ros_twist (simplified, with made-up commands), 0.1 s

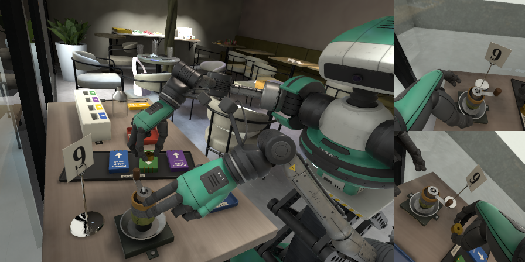R 645 -167 136, 1 1 -100, 99 16 1, 20, tips 15 29 124, 24 63 125, 6 64 125, -10 41 57, -22 41 51. L 657 2 144, 22 -61 -76, -94 -35 1, 82, tips 15 2 124, 24 -95 126, 6 -95 125, -10 -40 66, -21 -39 60. Camera 811 326 460, -47 -77 -43, -88 47 12

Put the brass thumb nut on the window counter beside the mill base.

right_twist: {linear: {x: 0.003, y: -0.008, z: -0.231}, angular: {x: 0.00, y: 0.04, z: -0.16}}
right_gripper: {position: 0.005}
right_thumb: {thumb_x: -0.010, thumb_y: -0.029, thumb_z: 0.010}
right_index: {index_x: 0.000, index_y: 0.027, index_z: 0.008}
right_middle: {middle_x: 0.003, middle_y: 0.028, middle_z: 0.008}
right_ring: {ring_x: 0.000, ring_y: 0.000, ring_z: 0.000}
right_little: {little_x: 0.000, little_y: 0.000, little_z: 0.000}
left_twist: {linear: {x: 0.044, y: -0.046, z: -0.016}, angular: {x: 0.00, y: 0.00, z: 0.00}}
left_gripper: {position: 0.082}
left_thumb: {thumb_x: 0.000, thumb_y: 0.000, thumb_z: 0.000}
left_index: {index_x: 0.000, index_y: 0.000, index_z: 0.000}
left_middle: {middle_x: 0.000, middle_y: 0.000, middle_z: 0.000}
left_ring: {ring_x: 0.000, ring_y: 0.000, ring_z: 0.000}
left_little: {little_x: 0.000, little_y: 0.000, little_z: 0.000}
